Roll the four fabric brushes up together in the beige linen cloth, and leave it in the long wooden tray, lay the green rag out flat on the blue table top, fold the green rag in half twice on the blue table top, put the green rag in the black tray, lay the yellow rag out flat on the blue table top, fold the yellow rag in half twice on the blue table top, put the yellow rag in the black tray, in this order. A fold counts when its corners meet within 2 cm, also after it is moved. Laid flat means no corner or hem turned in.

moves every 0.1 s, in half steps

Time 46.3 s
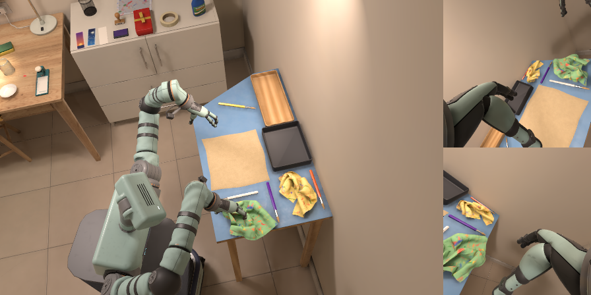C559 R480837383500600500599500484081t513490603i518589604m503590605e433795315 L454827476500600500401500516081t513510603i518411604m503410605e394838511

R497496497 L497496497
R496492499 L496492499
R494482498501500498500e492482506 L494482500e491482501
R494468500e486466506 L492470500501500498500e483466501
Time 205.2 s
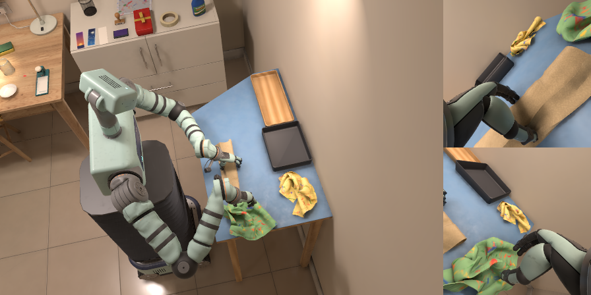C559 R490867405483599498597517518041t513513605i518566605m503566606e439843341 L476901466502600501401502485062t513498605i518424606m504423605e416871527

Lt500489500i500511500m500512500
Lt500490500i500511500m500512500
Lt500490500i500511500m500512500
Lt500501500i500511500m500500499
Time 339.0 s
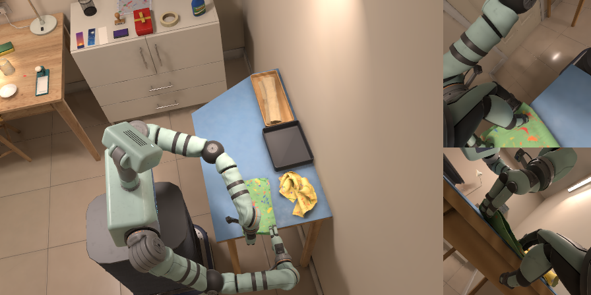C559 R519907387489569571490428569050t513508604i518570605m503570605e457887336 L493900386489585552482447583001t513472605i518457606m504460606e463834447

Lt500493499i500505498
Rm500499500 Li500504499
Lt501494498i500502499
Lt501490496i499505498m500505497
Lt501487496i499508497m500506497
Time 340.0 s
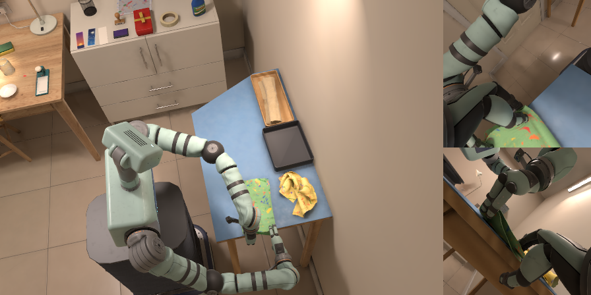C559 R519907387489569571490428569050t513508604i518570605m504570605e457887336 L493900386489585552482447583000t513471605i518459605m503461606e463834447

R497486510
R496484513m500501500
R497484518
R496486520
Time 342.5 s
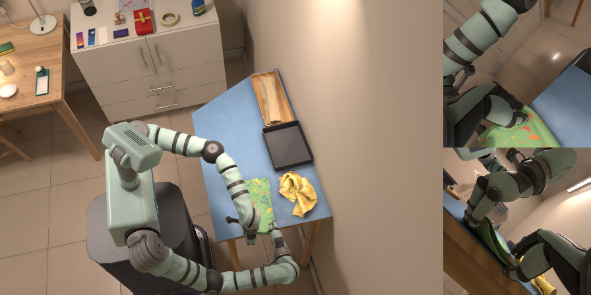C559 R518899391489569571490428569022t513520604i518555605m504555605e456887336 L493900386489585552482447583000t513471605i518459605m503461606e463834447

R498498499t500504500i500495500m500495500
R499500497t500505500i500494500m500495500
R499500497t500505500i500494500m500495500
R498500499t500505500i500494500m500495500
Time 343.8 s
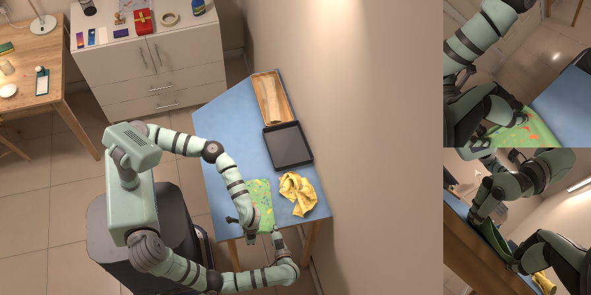C559 R518901389489569571490428569000t513529605i518541605m503541606e456887335 L493900386489585552482447583000t513471605i518459605m503461606e463834447

R499494502
R497486510496500499500 L498488508498500499500
R495474517492500498500 L496476513494500498500
R494464525488502498500 L496468520492502498500
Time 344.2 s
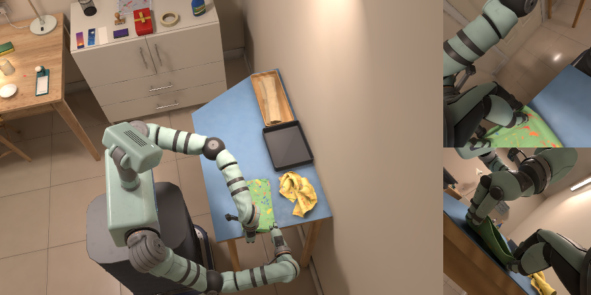C559 R518897392490572568489431572000t513529605i519541605m503541606e456887335 L493897388490586549481449584000t513471605i518459605m503461606e463833450

R494458534486502498500 L496462526490502499500
R493458536484502497500 L495460530488500498500
R494462538482502498500e515490513 L494462534486500498500
R494464538478500497500e518486516 L495464536484502497500
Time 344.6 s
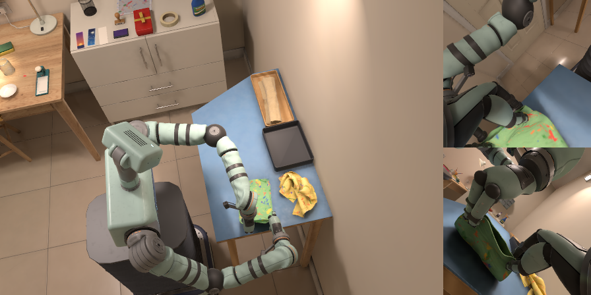C559 R517890399492581558489442581000t513529605i519541605m503541606e458886337 L492889394492591541481459589000t513470605i518459605m503461606e465829462

R494466538478500497500 L496466541482502497500
R494472538478502497500 L493470542480502498500
R492476539478502497500 L494474540482502498500
R492480539478500497500 L496478541482502497500
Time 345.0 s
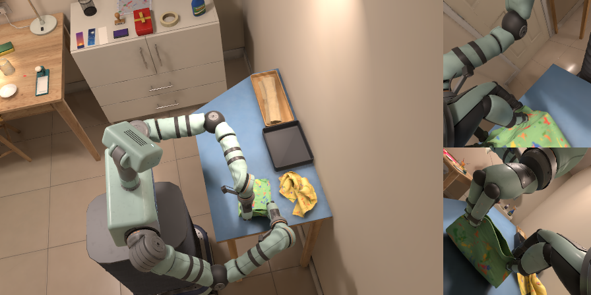C559 R517885407494590542489457590000t513529605i519541605m503541606e463882339 L491884402495596527482472594000t513470605i518459605m503461606e464829478

R494482538478500495500 L494482540482502497500
R494482538478502495500 L494484540482502498500
R494484540478502497500 L494486540482500498500
R494488540478502497500 L494488538482500497500
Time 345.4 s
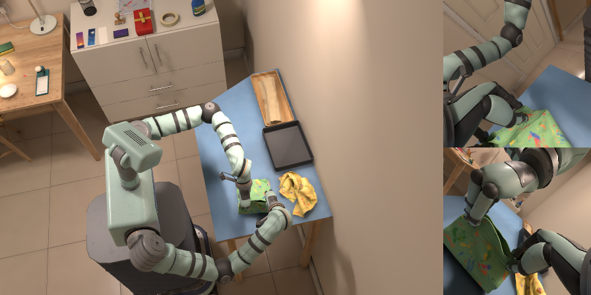C559 R516882414497596528489472595000t513529605i519541605m503540606e468876343 L491881410497599515482485597000t513470605i518459605m503461606e460832493

R492492537478502497500 L494492538482502497500
R493494536480500498500 L495494536482502497500
R494498534480500498500 L496498534482502498500
R494500532478502497500 L496502534482502498500
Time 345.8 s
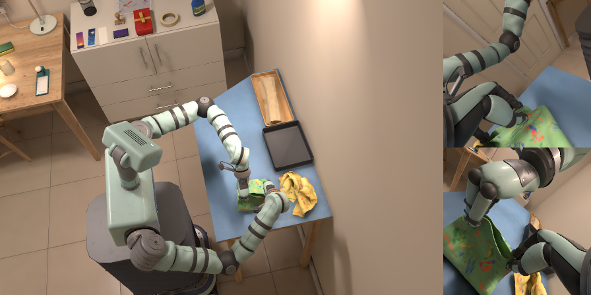C559 R515882422499599512489488599000t513529605i519540605m503540605e473871349 L490880417500600501483499599000t513470605i518459605m503461606e453837504

R494502532478502497500 L496504534482502497500e469524540
R494504532478502497500 L496506532484502497500
R496506532478502497500 L497506530484502499500
R496508532478500497500 L495508530482502498500
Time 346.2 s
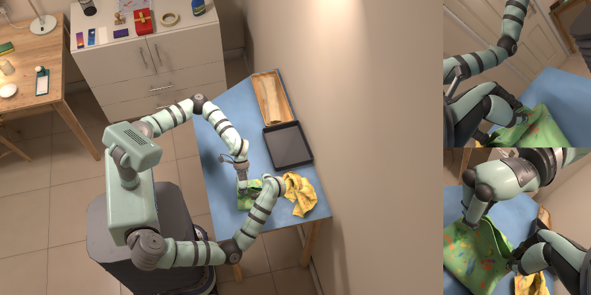C559 R515884430501600492490508599000t513529605i519540605m503540605e476865356 L490882425502599485485515598000t513470605i518459605m503461606e446843513

R495510530478500497500 L496510532482500497500
R493510529478502497500 L497512530482502497500
R495512528478502497500 L495514528482502498500
R496516526482500498500e504470541 L496516526484502499500
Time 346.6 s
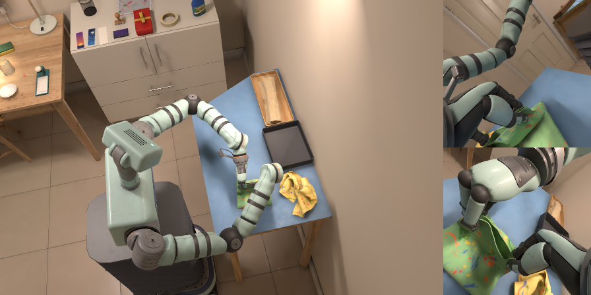C559 R514887436502597475491525596000t513529605i519540605m503540605e477859366 L489885432504596472486529595000t513470605i518459605m503461606e438851518

R495516524484500497500e501472536 L497518522486502498500
R497512516486502498500 L497514516488500498500
R496508511490502499500 L496510511490500499500
R497504503494500498500
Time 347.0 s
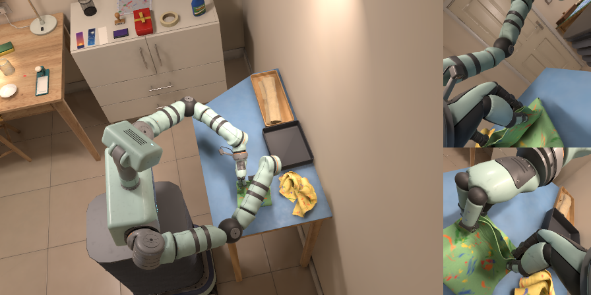C559 R514890439502594466492534594000t513529605i519540605m503540605e477854373 L489888435505593464487537592000t513470605i518459605m503461606e432857520

L498500499
R499496497
hold
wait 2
R497496497 L497496497
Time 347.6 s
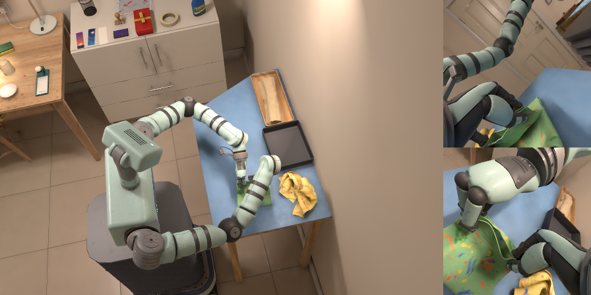C559 R514891440503594465492535593000t513529605i519540605m503540605e477854374 L489889436505593463487537592000t513470605i518459605m503461606e431857520

L497496495
hold
hold
hold
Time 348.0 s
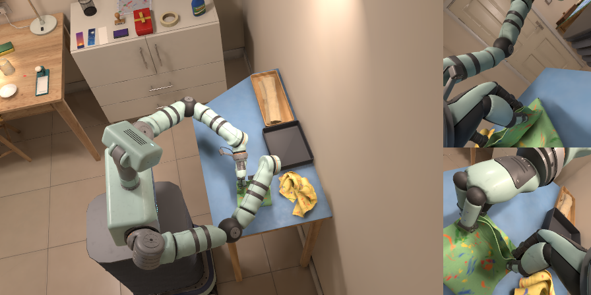C559 R514891439503594465492535593000t513529605i519540605m503540605e477854373 L489889435505593464487537592000t513470605i518459605m503461606e432857520

R497500501498500499500 L497500501
R498504506496500499500 L498502506498500499500
R497506510496500499500 L496504511494502498500
R496508513494500500500 L493506515494502498500
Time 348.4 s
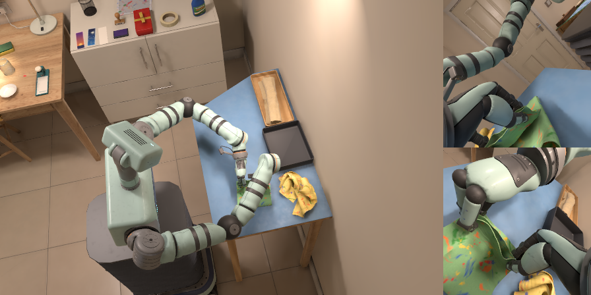C559 R514892441503593463492538592000t513529605i519540605m503540605e476853376 L489890437505592461488539591000t513470605i518459605m503461606e430858521

R496510513492502500500 L495508515494502498500
R496510511492500498500 L495508515494502500500
R496510511494500498500 L495506515494502500500
R496510511494500500500 L495506515494502498500
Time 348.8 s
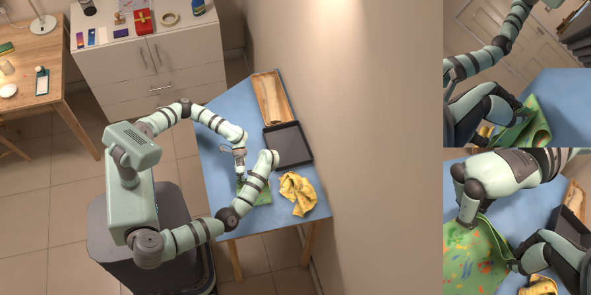C559 R514895445503590457493543590000t513529605i519540605m503539605e474850382 L488892441505590457490544589000t513470605i518459605m503461606e426861522

R498506508494500500500 L495506511496500499500
R497502503496500499500 L496504507498500499500
R496500501 L497500501498500499500
hold
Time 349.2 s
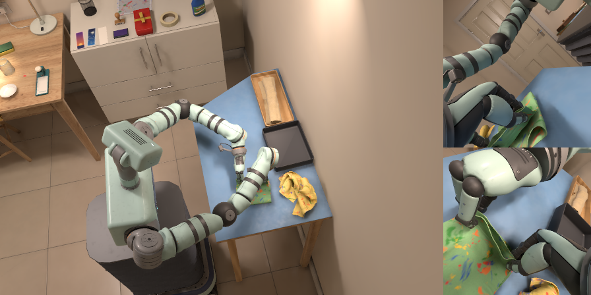C559 R513897446504589455493545589000t513529605i519540605m503539605e473848387 L488893443505589455490546588000t513470605i518459605m503461606e424863522

L499496497
hold
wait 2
R497496495
R498496493
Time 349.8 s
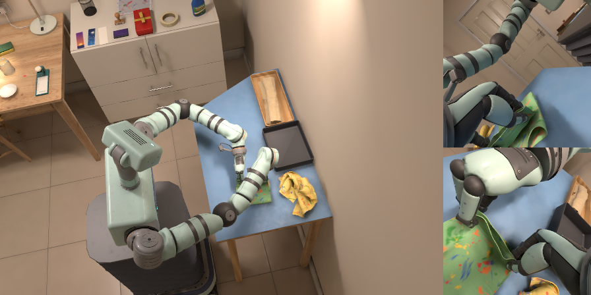C559 R514897446504589455493545589000t513529605i519540605m503539605e473848387 L488893443505589455490546588000t513470605i518459605m503461606e424863522

hold
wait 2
L498498499
R494496498 L497500501
L497500501
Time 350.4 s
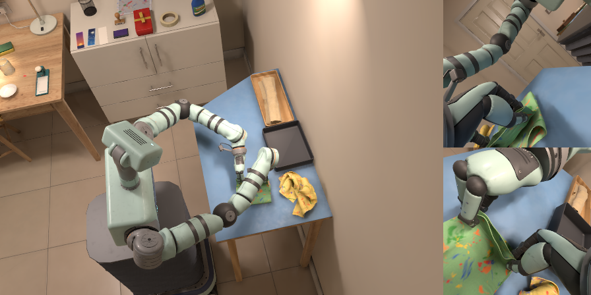C559 R514897446504589455493545589000t513529605i519540605m503539605e473848386 L488893443505589455490546588000t513470605i518459605m503461606e424863522

R496498499 L497500503
R498498499 L497502503
R498496499 L497502503
R496496499 L497500503
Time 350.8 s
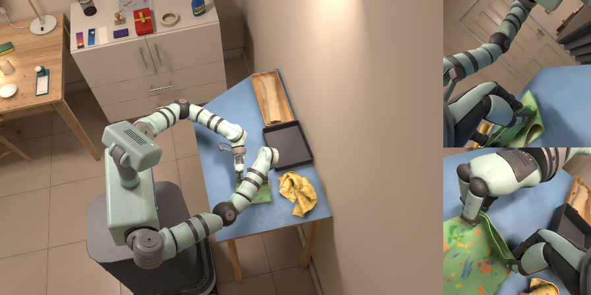C559 R513897446504589455493545589000t513529605i519540605m503539605e473848387 L487894444505589455490546588000t513470605i518459605m503461606e423864522

hold
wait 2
R497496497t501512497i498495498m501499499 Lt501489496i499505498m501502498
R497494497t500505498i499503500m500506500 L498494499t500496498i499497500m500494500
R496492499t500496499i500514501m500513500 Lt500505499i500487501m500484501
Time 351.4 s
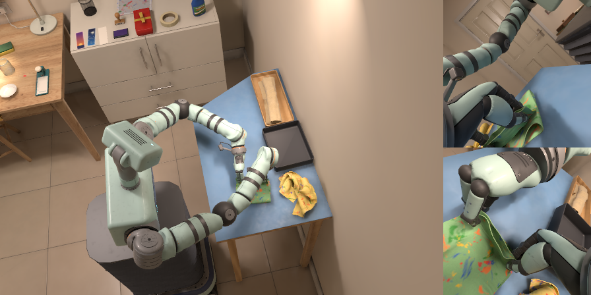C559 R513897447504589455493545589000t513530605i518540605m503540605e472848387 L487895445505589455490546588000t513470605i518459605m503461606e423863523

R496492499t500493499i500516501m500513500 L498492499t500507499i500484501m500486500
R497492497t501491500i500517500m500512500 L498492499t500508500i500484500m501488499
R497490497t500494500i500508499 L498492499i500493499
Rt500498500i500502499 Lm500497500
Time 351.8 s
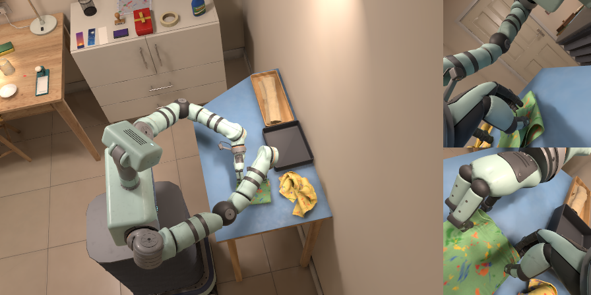C559 R513896447504589455493545589021t513523604i518558606m503555605e472847388 L487893445505589455490546588020t512477604i518443606m504445605e423863523

R497494497
R497494497 L498496499
hold
hold
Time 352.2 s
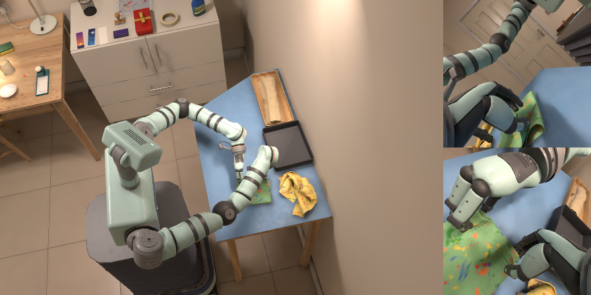C559 R513895447504589455493545589022t513522604i518557605m503557605e473847388 L487893445505589455490546588021t512478604i518444605m503444605e423863523

hold
R496496501t500494500i500505500m500506500 L497496501t500505500i500495500m500495500
R494496506 L496496507t500506500i500494500m500494500
R495494511i500505500 L496496513
R494494513e493476521 L495494515
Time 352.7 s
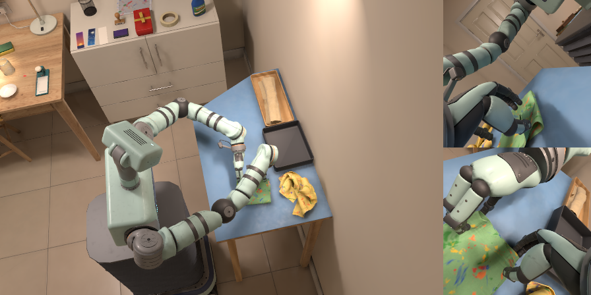C559 R513895448504589455493545589031t512518604i518561605m503561605e471845390 L487893447505589455490546588030t512482604i518439605m503439605e422862524

R493492510e496478520 L495492515
R495490509e492480518 L495492515
R493486508e492480518 L493490515502500501500
R493484508503500499500e494482513 L492490512
